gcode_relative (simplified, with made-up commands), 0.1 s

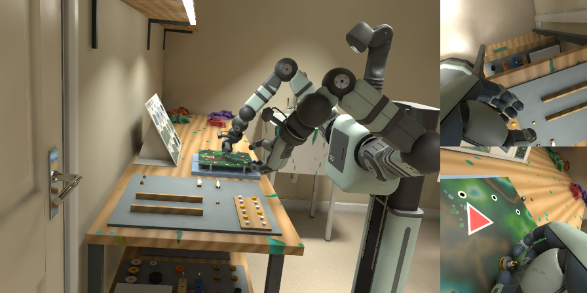R 466 -407 49, 0 0 -100, 24 -97 0, 13, tips 14 21 91, 15 58 92, 6 37 61, -8 34 55. L 473 336 267, 56 -79 -24, 14 -19 97, 25, tips 12 -21 105, 18 -58 106, 4 -58 106, -10 -58 102. Base. Camera 622 1201 500, -8 -97 -24, -99 5 9

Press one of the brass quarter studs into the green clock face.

T1 G91 G1 X0.4 Y-0.3 Z0.2 A-0.2 B0.0 C11.0 S13.2
T2 G91 G1 X0.0 Y-0.4 Z0.1 A0.0 B0.0 C0.0 S24.9
